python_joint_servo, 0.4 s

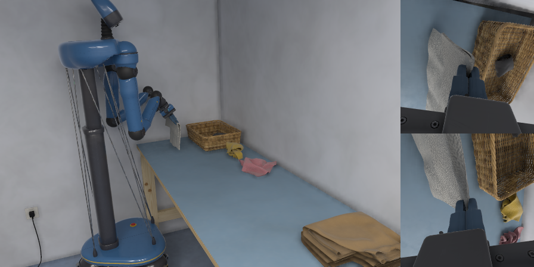R joints -45 0 128 -24 -104 -53, 418 -5 215, 54 -3 -84, 84 -4 54, 5. L joints 7 -12 140 5 -96 82, 432 238 215, 54 -3 -84, 84 -5 54, 5. Torso joints 757. Base. Camera -343 -2194 788, 38 88 -28, 91 -41 -5
right.servo_j([-0.783, -0.006, 2.239, -0.423, -1.808, -0.926])
right.gripper.move(0.005)
left.servo_j([0.124, -0.209, 2.440, 0.096, -1.672, 1.429])
left.gripper.move(0.005)
torso.move(0.757)
base.move(0.000, 0.000, 0.000)

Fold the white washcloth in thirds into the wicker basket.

right.servo_j([-0.751, 0.050, 2.292, -0.488, -1.786, -1.010])
right.gripper.move(0.000)
left.servo_j([0.094, -0.129, 2.489, 0.087, -1.678, 1.468])
left.gripper.move(0.007)
